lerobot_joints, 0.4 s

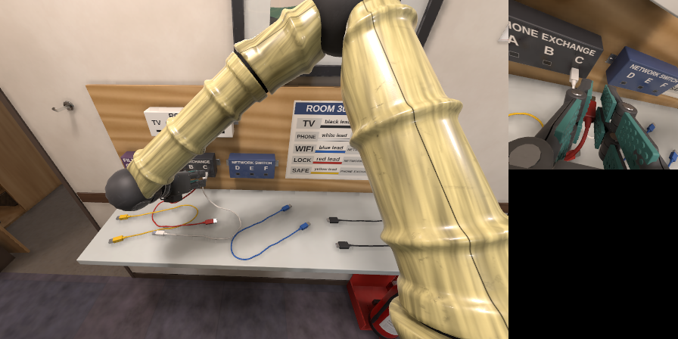R joints 132 0 61 118 77 92 127, 643 102 182, 75 -41 -52, -37 -91 18, 14. Torso joints 559. Head -7 36. Camera 137 -12 573, 80 -10 -59, -13 -99 0
{"j1.pos": 131.9, "j2.pos": -0.2, "j3.pos": 60.8, "j4.pos": 117.7, "j5.pos": 77.3, "j6.pos": 92.0, "j7.pos": 127.2, "grip.pos": 13, "t1.pos": 559.3, "pan.pos": -7.4, "tilt.pos": 36.1}

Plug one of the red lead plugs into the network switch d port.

{"j1.pos": 132.9, "j2.pos": 7.5, "j3.pos": 52.2, "j4.pos": 133.9, "j5.pos": 54.9, "j6.pos": 89.1, "j7.pos": 137.9, "grip.pos": 0, "t1.pos": 559.3, "pan.pos": -7.4, "tilt.pos": 36.1}
